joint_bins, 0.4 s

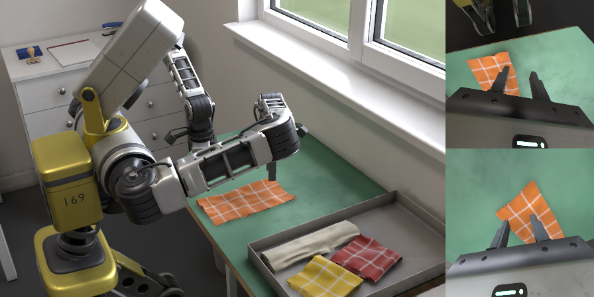R joints 103 9 -108 79 -73 77 90, 472 -1 70, 0 0 -100, -41 -91 0, 43. L joints 119 26 -117 129 104 -64 69, 300 74 72, 0 0 -100, 41 91 0, 43. Torso joints 301. Base. Camera -151 -1078 875, 35 79 -50, 90 -43 -5

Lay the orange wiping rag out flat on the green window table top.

135 151 123 158 128 120 180 109 120 133 132 120 123 124 73 110 128 128 128 128
